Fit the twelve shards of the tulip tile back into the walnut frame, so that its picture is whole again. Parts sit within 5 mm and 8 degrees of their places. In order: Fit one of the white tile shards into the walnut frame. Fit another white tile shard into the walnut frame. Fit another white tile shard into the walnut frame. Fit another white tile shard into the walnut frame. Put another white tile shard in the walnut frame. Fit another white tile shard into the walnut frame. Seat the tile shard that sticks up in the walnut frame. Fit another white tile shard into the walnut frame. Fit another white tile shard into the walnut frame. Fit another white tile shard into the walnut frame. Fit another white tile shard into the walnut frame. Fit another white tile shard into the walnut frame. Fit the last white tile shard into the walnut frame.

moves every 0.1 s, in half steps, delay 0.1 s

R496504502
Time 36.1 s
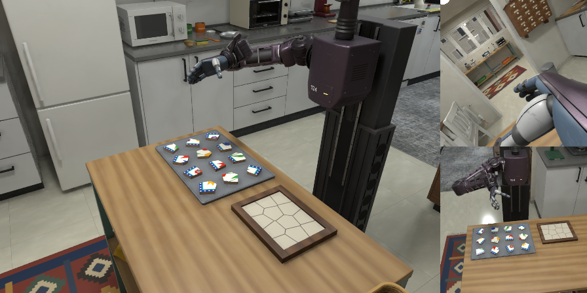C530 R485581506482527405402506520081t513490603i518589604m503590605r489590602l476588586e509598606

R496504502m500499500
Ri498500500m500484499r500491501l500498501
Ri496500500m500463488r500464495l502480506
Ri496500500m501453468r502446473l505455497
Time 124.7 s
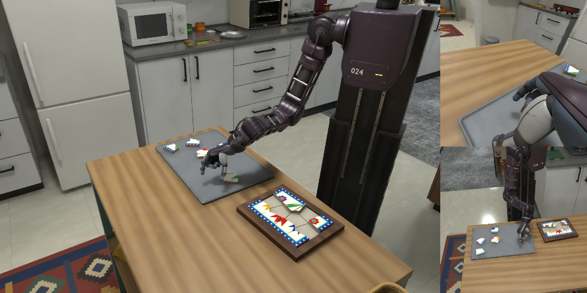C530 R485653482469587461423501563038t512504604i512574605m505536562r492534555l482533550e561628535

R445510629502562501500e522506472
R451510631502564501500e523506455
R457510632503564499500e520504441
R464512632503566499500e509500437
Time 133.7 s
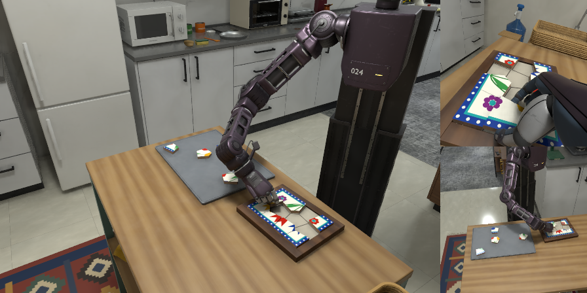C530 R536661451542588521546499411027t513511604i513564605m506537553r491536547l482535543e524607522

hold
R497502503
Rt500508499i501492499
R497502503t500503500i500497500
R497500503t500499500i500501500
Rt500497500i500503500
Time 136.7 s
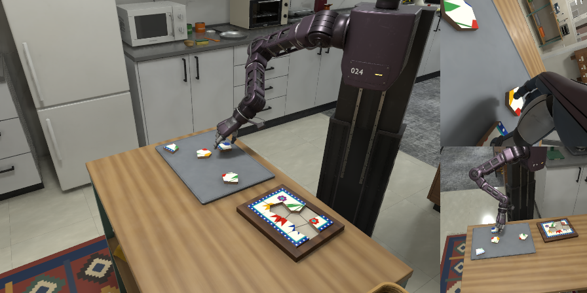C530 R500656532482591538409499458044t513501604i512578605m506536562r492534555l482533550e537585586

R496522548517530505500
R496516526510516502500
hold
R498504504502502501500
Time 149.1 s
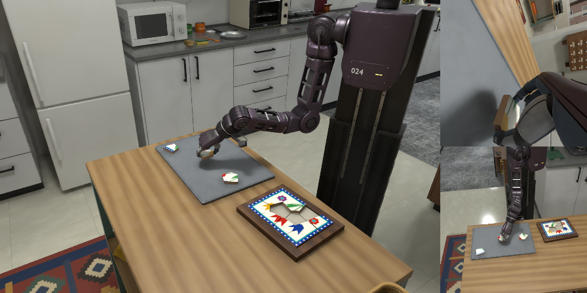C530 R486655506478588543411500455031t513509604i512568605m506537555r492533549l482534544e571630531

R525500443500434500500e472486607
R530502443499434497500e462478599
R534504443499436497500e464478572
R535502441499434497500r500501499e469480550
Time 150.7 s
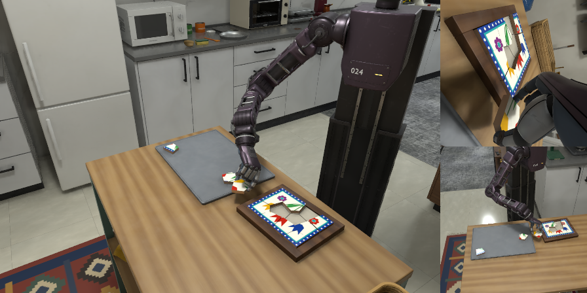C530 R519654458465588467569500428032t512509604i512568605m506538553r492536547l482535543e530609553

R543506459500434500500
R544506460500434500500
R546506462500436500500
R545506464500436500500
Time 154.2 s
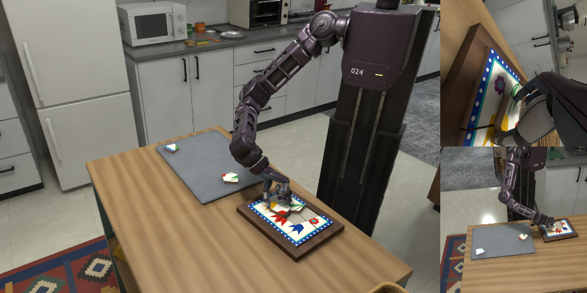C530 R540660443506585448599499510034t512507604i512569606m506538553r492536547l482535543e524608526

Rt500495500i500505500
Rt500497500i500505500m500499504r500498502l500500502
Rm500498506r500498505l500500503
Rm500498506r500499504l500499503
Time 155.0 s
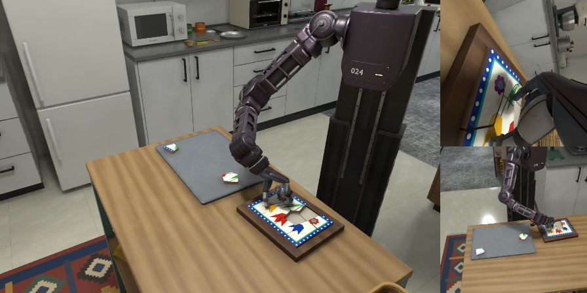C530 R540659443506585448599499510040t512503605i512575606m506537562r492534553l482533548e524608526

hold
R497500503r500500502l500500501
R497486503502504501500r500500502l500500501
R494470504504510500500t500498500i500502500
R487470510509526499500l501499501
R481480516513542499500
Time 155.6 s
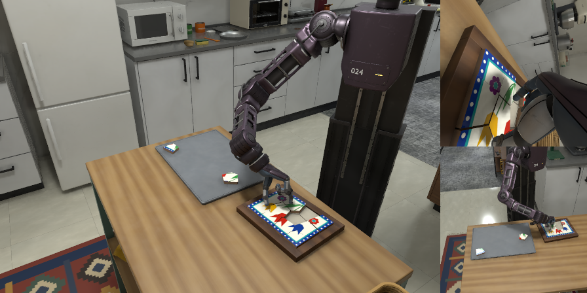C530 R539655444502587450600499502042t512502605i512576606m506537562r492534555l482533549e522606528

R476492521518554499500
R475496520519560497500
R472500521520564493500
R471500523519566490500
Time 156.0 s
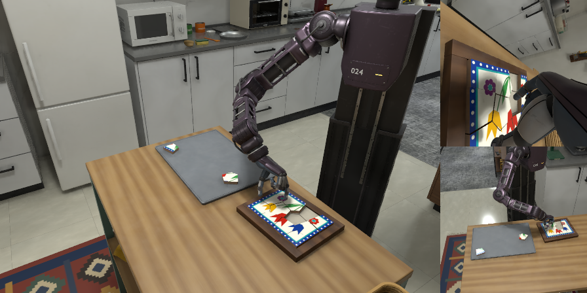C530 R535653447488592462595500468043t512502605i512577606m506537562r492534555l482533550e521604537

R471500523517564490500
R471500525516564487500
R469502524515564484500
R469502524513564484500
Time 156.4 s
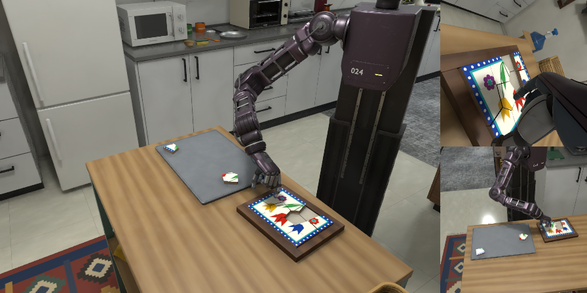C530 R528653453482597483567499426043t512502605i512577606m506537562r492534555l482533550e521603543

R468504526514564482500
R469504528510564480500
R468504530508564480500
R469504528506564479500
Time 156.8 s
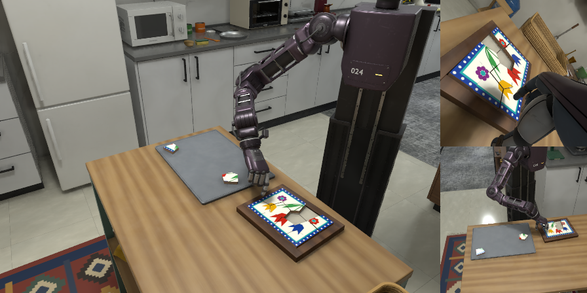C530 R523653458489599495534499406043t512502605i512577606m506537562r492534555l482533550e523603549

R468506530505564478500
R470506531500564478500
R471506534498564480500
R471506534496564479500
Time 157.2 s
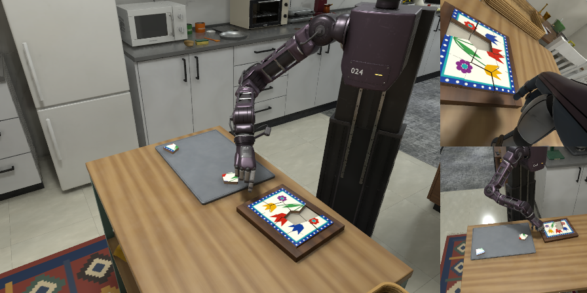C530 R518653464503600499490499400043t512502605i512577606m506537562r492534555l482533550e527605555

R471508534496564479500
R473510534493564480500
R474510537490564481500e562540517
R474510537488564482500
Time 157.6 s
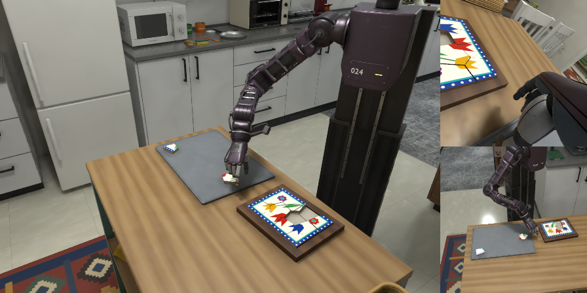C530 R512654471516598489443500418043t512502605i512577606m506537562r492534555l482533550e536609561

R476510538485564483500
R476512538484564487500
R479512537483564489500
R479512535482564491500
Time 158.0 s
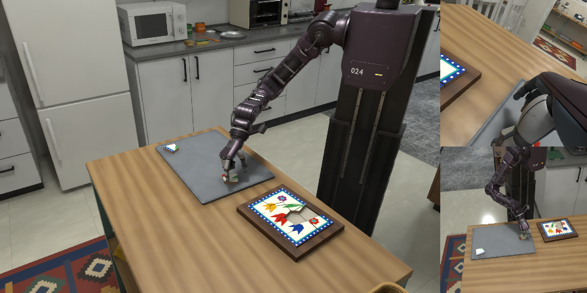C530 R509655477517595472416499446043t512502605i512577606m506537562r492534555l482533550e551616564

R482512534483560493500
R485512533483554493500
R488514525486542497500
R491516518490530498500
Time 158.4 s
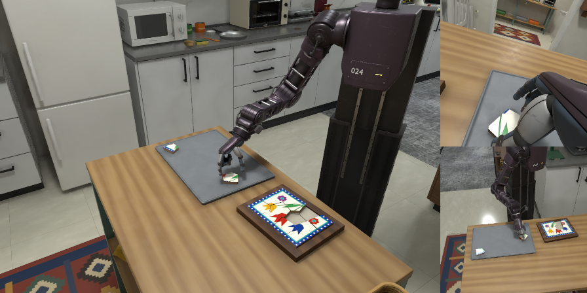C530 R505656483508589456401500483043t512502605i512577606m506537562r492534555l482533550e566623561

R494514509496516500500
hold
hold
R498504499500500500500
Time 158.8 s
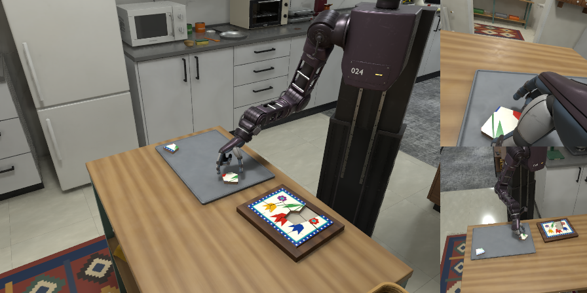C530 R504657485503588453400500493043t512502605i512577606m506537562r492534555l482533550e569624559

hold
hold
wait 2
R496506498
hold
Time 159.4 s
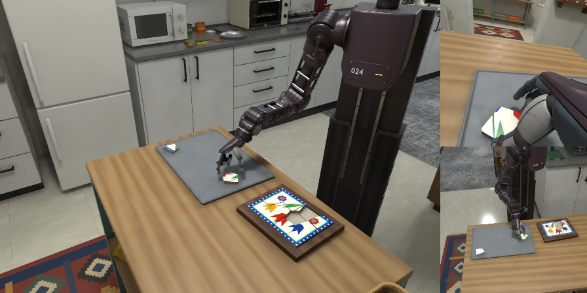C530 R505657485503588453400500493043t512502605i512577606m506537562r492534555l482533550e570624559

hold
hold
R500520500
R500534500
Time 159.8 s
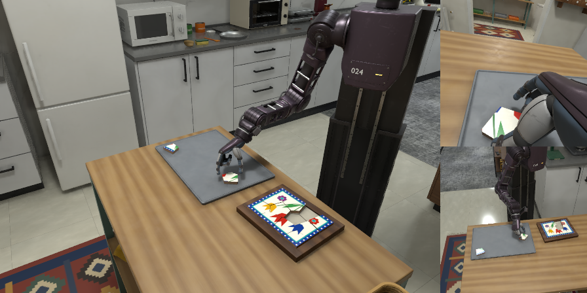C530 R504658484503588453400500493043t512502605i512577606m506537562r492534555l482533550e570624559

R500534500
R500526500t501504500i501496500
Rt501511500i501490500
R497508501i500490500
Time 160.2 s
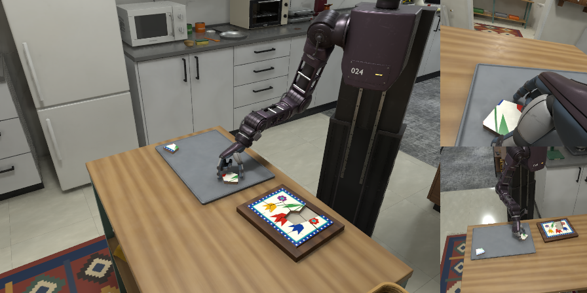C530 R505663484503588453400500493040t513503605i513574606m506537562r492534555l482533550e571625558

Rt500510500i500490500
Rt500498500i500499500
Rt500503500i501495500m500499499r500500499l500500499
R497502501t500507499i501491499m500500497r500500497l500500498
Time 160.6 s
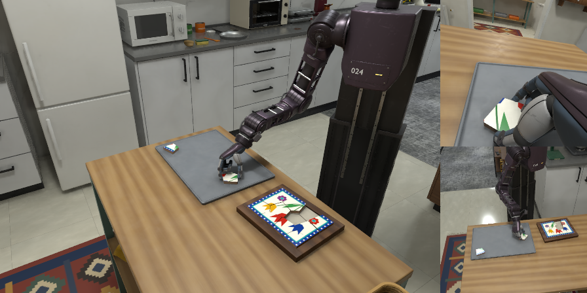C530 R505663484503588453400500493033t513508605i513569606m506537562r492534555l482533550e571625558

R498488499t500509499i501492499l501500498
R501470492501498498500t500511499i500490499m500500497l501500498
R514464465501490498500m500500497r500500498l501500498
R532470431500482500500t501511499i501490499r500500498l500500498
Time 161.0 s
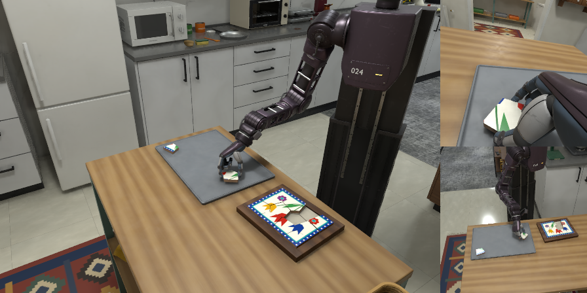C530 R505659483504588453400500492031t512509605i513568605m506537559r492534553l483533547e570625557

R553478403500476500500m500500497r500500498l500500498
R567486389500474500500e503520434
R576492386498472499500i501489499m500500498r500500498l500500498e490514440
R581496391498472499500m500500498r500500498l500501498e492510441
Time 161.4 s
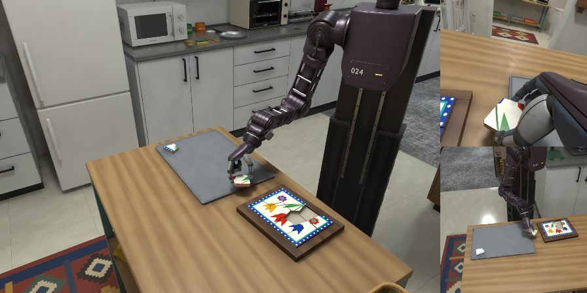C530 R517654463511588454403500477031t513509604i513568606m506537555r492534550l483533545e567628547

R589500398498470499500e490508440
R594504402500470500500e488506439
R594510413500472500500m500501499r499501499l500501499e490506440
R588512421500474500500e494504439
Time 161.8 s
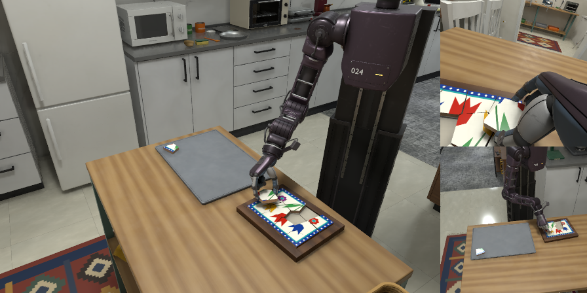C530 R536654443519588457409500458031t513509604i513568606m506537554r492534549l482534544e563628537

R569514442499478497500e494502450
R548514461499484497500e501500460
R525512482r500501499l500501500
R509506495500496500500
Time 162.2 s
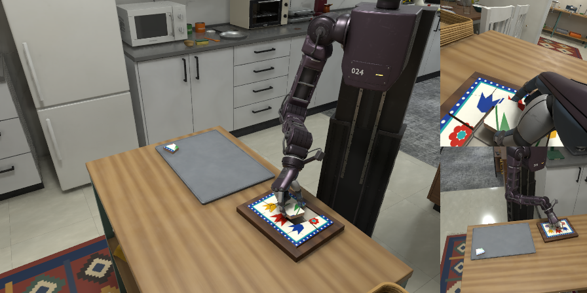C530 R549657431526588460416500446031t513509604i513568606m506538553r491535548l482535543e561628531

R499504502
hold
hold
hold
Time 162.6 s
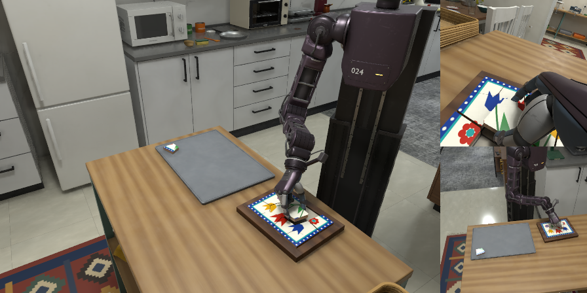C530 R550657431526588460416500445031t513509604i513568606m506538553r491535547l482535543e561628531

hold
R498502504
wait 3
R500508500e510504485
R503512499502502501500e507502483
R503512499
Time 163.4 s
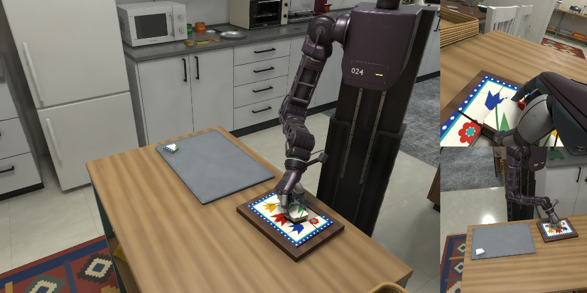C530 R550658431525589461416500446031t513509604i513568606m506538553r491535547l482535543e561628531

R500510500
R499510502
R499510502
R499508502
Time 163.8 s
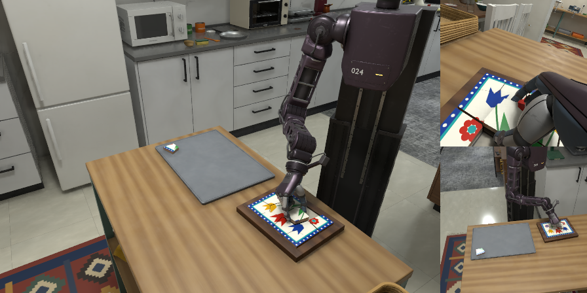C530 R550659431525589461416500446031t513509604i513568606m506538553r491535547l482535543e561628531

hold
R497504503
Rt502510499r500501500
hold
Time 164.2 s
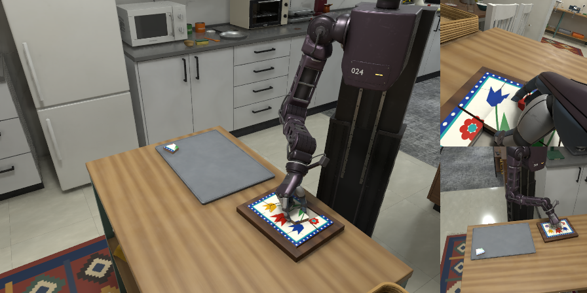C530 R550659431525589461416500446031t513509604i513568606m506538553r491535547l482535543e561628531

hold
R497504501502500501500
R496504498t500508500i500492499
Rt500503500i500497500
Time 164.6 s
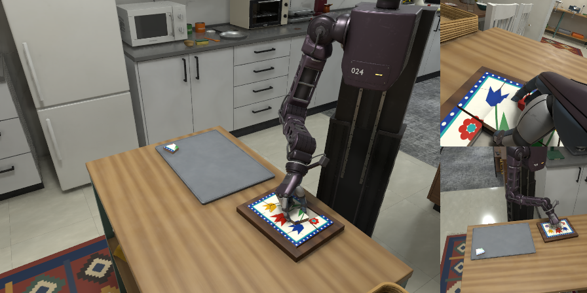C530 R550660431524589461416500446031t514509604i513567606m506538553r492536547l482535543e561628531

Rt500499500i500501500
Rt500498500i500504500
R497504501500500500500t500496500i500506500
hold
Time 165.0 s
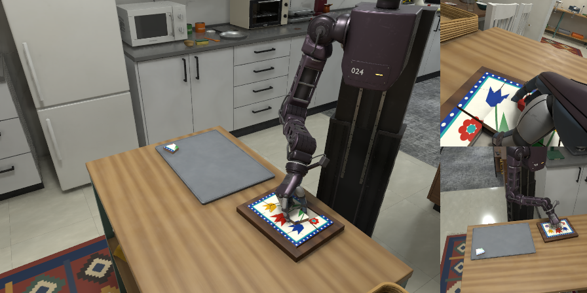C530 R550660431524589462416500446036t514506605i513570606m506538553r492536547l482535543e561628530

Ri500504500
hold
Ri500502500
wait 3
R497492501
R497480501t500498500i500503500m500499502r500500501l500500501
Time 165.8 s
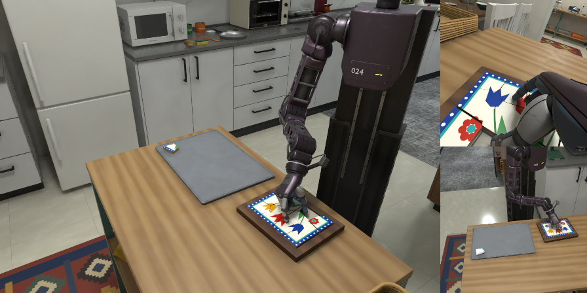C530 R550660431524589462416500446040t514503605i513574606m506538553r492536547l482535543e561628530

R497470501m500499505r500500503l500498504
R497468501t499499500i499501500m500498506r500499504l500499503
R497478501m500499506r500497504l501498504
Rm500500504r500498503l501499503
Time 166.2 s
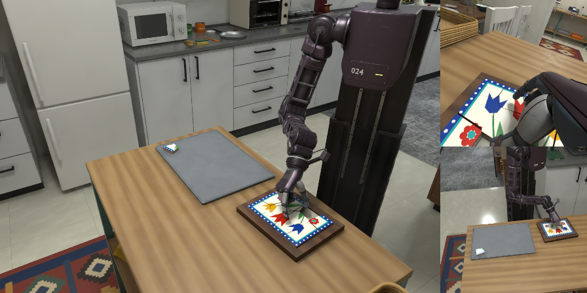C530 R550653431524589461416500446042t513502605i513577606m506536558r492535551l482534546e560628530

R499502502m500501503r500499504l501499503
hold
hold
Rl500500501
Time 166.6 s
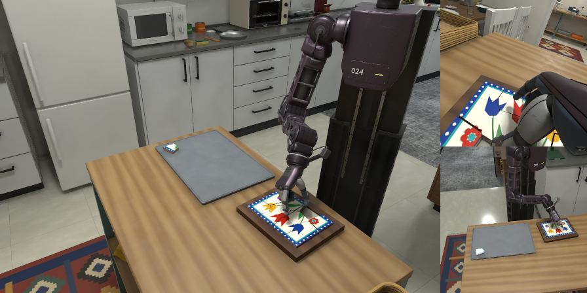C530 R550653431524589462416500446042t513502605i512576606m506537562r492534555l482533550e560628530

hold
R488504504500502500500
R467506508500506500500
R436510515501514503500
R404512524503522503500e502502490
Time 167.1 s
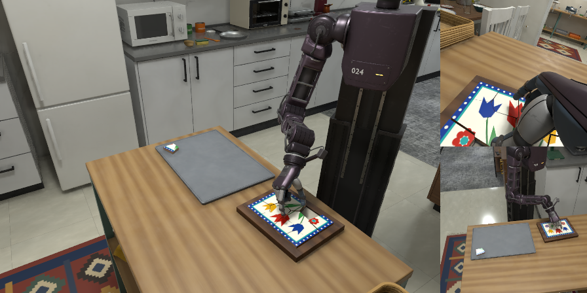C530 R544653432522589461414499450042t513502605i512576606m506537562r492534555l482533550e558628530

R372516539503530503500e503502493
R346516556503536503500e500500496
R326516578503542503500e496498500
R315514604503548503500e492498503
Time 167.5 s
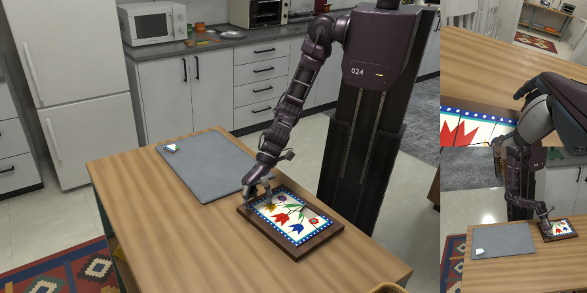C530 R515656442511590459404498471042t513502605i512576606m506537562r492534555l482533550e556627532

R309512630501552503500e491496507
R315510652501554503500e492496510
R326506673499556502500e491496511
R344504687497558501500e492496514
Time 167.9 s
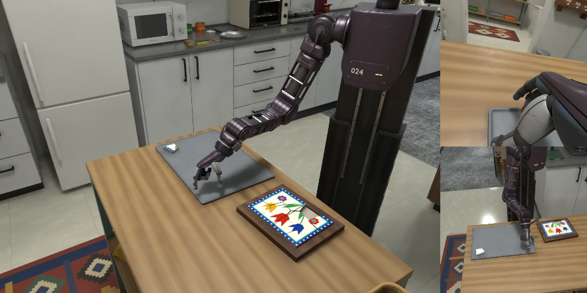C530 R474657476493590457401498512042t513502605i512576606m506537562r492534555l482533550e551625536

R366504696497556503500e496496516
R390504695495552502500e498498516
R416504684495548502500e500500515
R438504669495544502500e504500512
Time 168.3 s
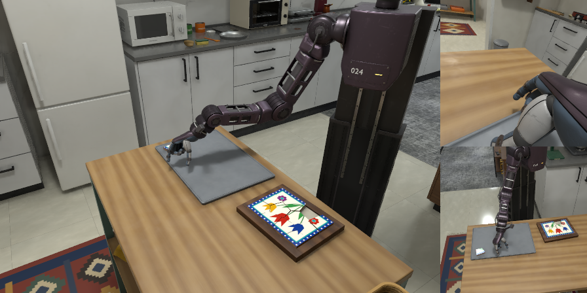C530 R455656509479588458409498542042t513502605i512576606m506537562r492534555l482533550e548623540

R458504647495538502500e506500511
R471504618496530500500e510502508
R482506588496522500500e511506505
R488506556497514501500e513506499
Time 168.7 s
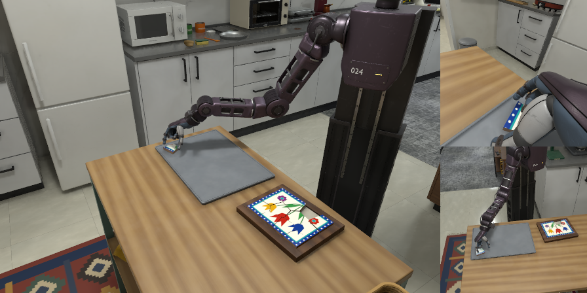C530 R449656533470586460420500561042t513502605i512576606m506537562r492534555l482533550e546622543

R493506527
hold
hold
hold
hold
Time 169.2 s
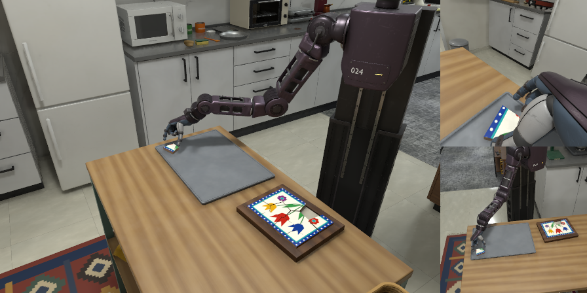C530 R449656537468586461422500563042t513502605i512576606m506537562r492534555l482533550e546622544

hold
R494506498
hold
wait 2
R495526502
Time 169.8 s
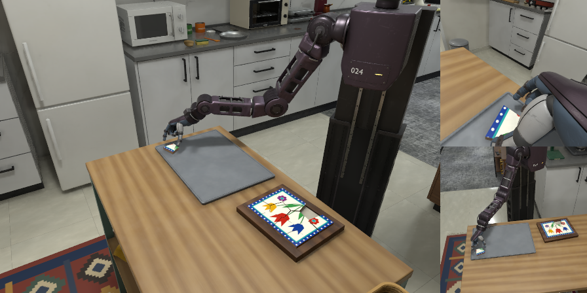C530 R448657537468586461422500563042t513502605i512576606m506537562r492534555l482533550e546622543

R495544502501502498500
R495544502
R496530500t500505500i500496500
R496518500t500511500i500490500
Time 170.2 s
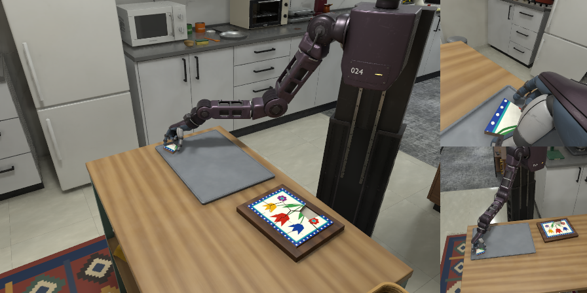C530 R448663537468587461423500563041t513503605i512575606m506537562r492534555l482533550e545621542

Rt500511500i500490500
Rt500510500i500490500
Rt500498500i500499500
Rt500503500i501495500m500500499r500500499l500500499
Rt501508499i502491499m500500497r500500497l501500498
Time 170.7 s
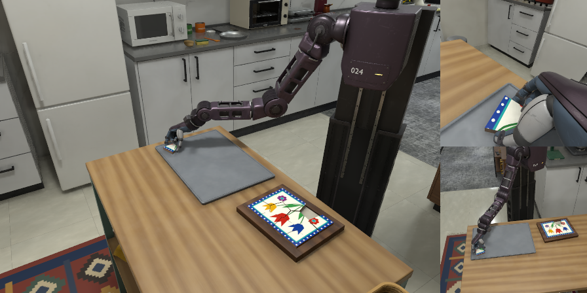C530 R448663537468587461423500564032t513508605i512568606m506537562r492534555l482533550e545621542

hold
R496502500t501511499i501490499m500500497l501500498
R496488500498498499500i500489499m500500497r500500498l500500498
R499474497498494499500r500500498l500500498
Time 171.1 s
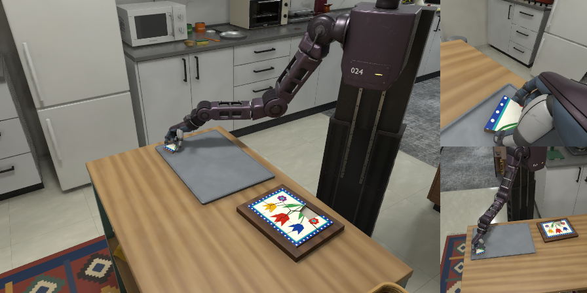C530 R448661536469586461422501563030t513509605i513567606m506537558r492534552l482533547e545621542

R508470480500480500500t501511499m500500497r500500498l500500498
R519476458500462500500
R530486437500446500500m500500498r500500498l500501498
R536492426500438500500m500500498r500500498
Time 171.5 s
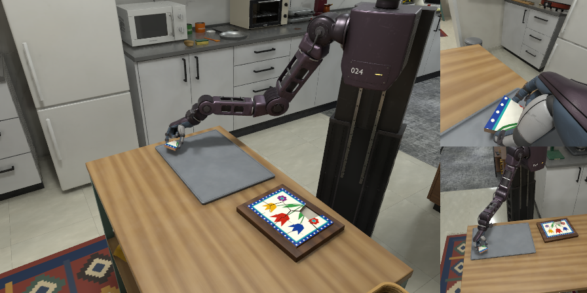C530 R454656527480587454408500540030t513510604i512567606m506537555r492533550l482533545e548621548

R542498418498434499500
R544498414498432499500
R547500411498432499500t500511499m500501499r500501499l500501499
R548500407498432499500
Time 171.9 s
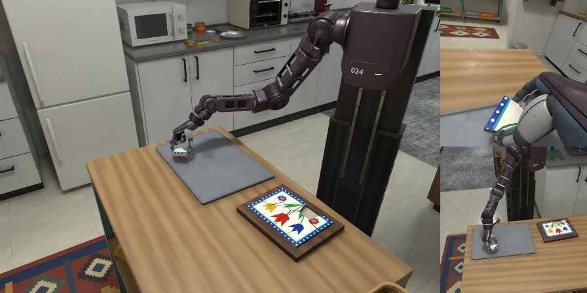C530 R462655512500587450400500501030t513510604i512567606m506537554r492534548l482534544e547619556

R554500403498432499500
R558500400498432499500
R564502396498432499500r500501499
R568502396500432500500
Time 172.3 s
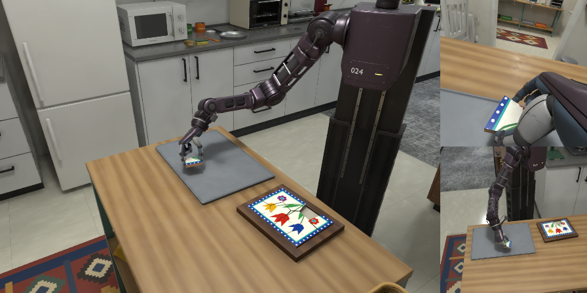C530 R475654492522586455410500457030t512510604i512567606m506538553r492535548l482535543e543616556

R577502395500432500500
R582502395498434499500
R586502399499436497500
R592502401499436497500
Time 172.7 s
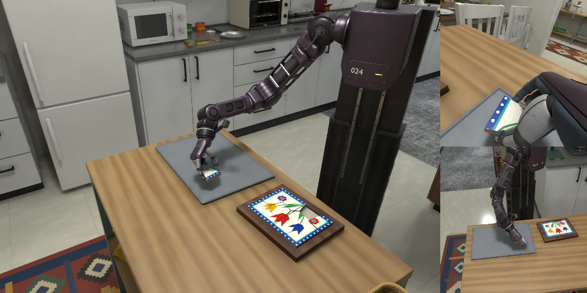C530 R495654469541586471442500418030t512510604i512567606m506538553r492535547l482535543e538616548

R596504407500436500500
R601504411500436500500
R606504416498438499500e482496439
R610504422498438499500e475488440
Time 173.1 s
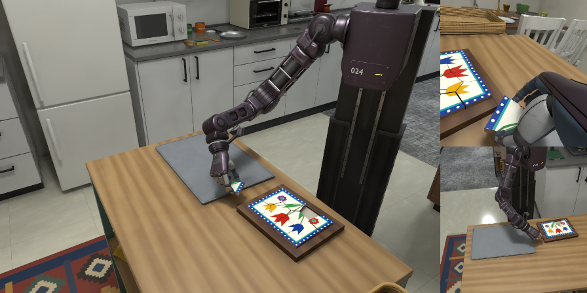C530 R516654452549587491482500402030t512510604i512567606m506538553r492535547l482535543e534616536

R614506432500436500500e474484436
R619506436500434500500e478482426
R622506444499434497500e482480417
R618506453499436497500e489476411
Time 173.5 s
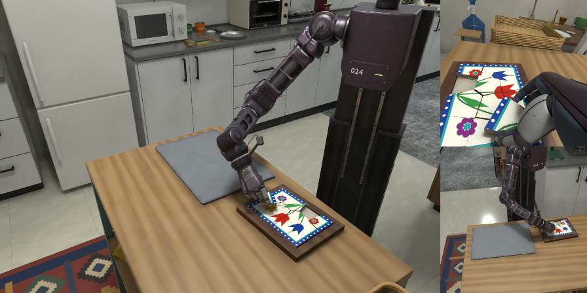C530 R538655442549586511521500402030t512510604i512567606m506538553r492535547l482535543e529612523

R612506464500438500500e494474409
R597506473500444500500e499472411
R574510483500454500500e506478422
R549510490500468500500e510484439
